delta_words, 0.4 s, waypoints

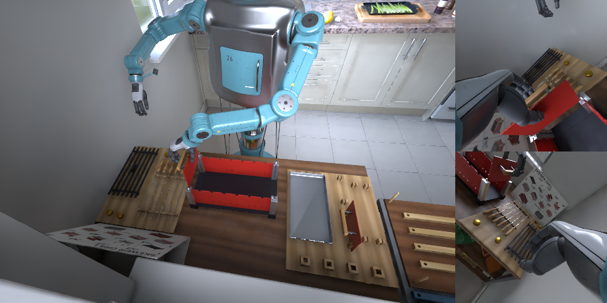R -459 684 872, 0 100 0, -8 0 -100, 26, tips 15 26 124, 22 68 126, 4 67 126. L -224 693 557, 0 100 -3, 99 -1 -16, 39, tips 15 -19 124, 21 -73 125, 3 -74 125. Base. Camera 921, -6 76 64, 100 8 0

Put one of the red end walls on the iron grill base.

R right 0 open 1t500500500i500500500m500500500 L left 1 down 5 tipaway 1 close 15t503466489i499523493m500513496 B500500500
